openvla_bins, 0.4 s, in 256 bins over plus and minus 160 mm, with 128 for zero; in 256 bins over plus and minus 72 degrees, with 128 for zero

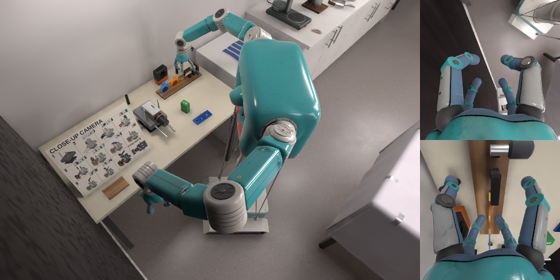R -178 -466 1692, -5 56 83, 1 83 -56, 80, tips 0 -72 123, 70 0 123, 0 22 123, -22 0 123. L -196 227 961, -4 56 83, 28 -79 55, 53, tips 0 33 123, 33 0 123, 0 -33 123, -33 0 123. Base. Camera 2064, 4 -56 -83

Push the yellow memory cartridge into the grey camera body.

126 146 154 128 128 128 161 128 128 128 128 128 128 128 128 128 128 128 128 128 128 128 128 128 128 107 128 128 128 128 128 128 128 128 128 128 128 128 128 128 128
